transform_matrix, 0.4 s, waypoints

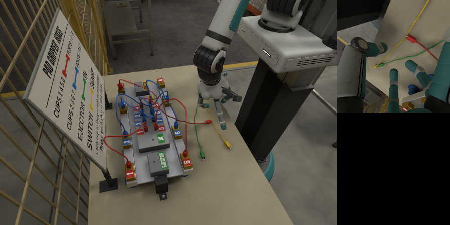R 368 192 131, -33 -23 -92, 89 -41 -21, 47, tips 0 -31 146, 113 -36 129, 19 26 147, -18 25 147, -113 -36 129. Base. Camera 675 710 668, -16 -67 -73, -97 22 1
matrix: 0.330 0.886 -0.327 0.368 0.883 -0.412 -0.225 0.192 -0.334 -0.214 -0.918 0.131; gripper: 0.047; thumb: 0.000 -0.031 0.146; index: 0.113 -0.036 0.129; middle: 0.019 0.026 0.147; ring: -0.018 0.025 0.147; little: -0.113 -0.036 0.129
base: 0.000 0.000 0.000

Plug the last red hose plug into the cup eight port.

matrix: -0.036 0.832 -0.554 0.367 0.986 -0.060 -0.154 0.193 -0.161 -0.552 -0.818 0.099; thumb: 0.000 -0.032 0.146; middle: 0.018 0.026 0.147; ring: -0.018 0.026 0.147; little: -0.112 -0.037 0.129
